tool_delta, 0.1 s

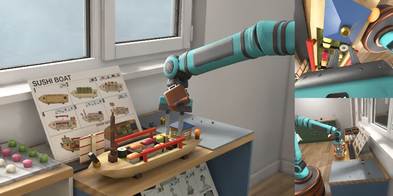R 102 504 1461, -6 96 -27, 98 0 -21, 31. Camera 596, 1 25 97, 100 -2 0

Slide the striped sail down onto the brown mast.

R500500510501500503508
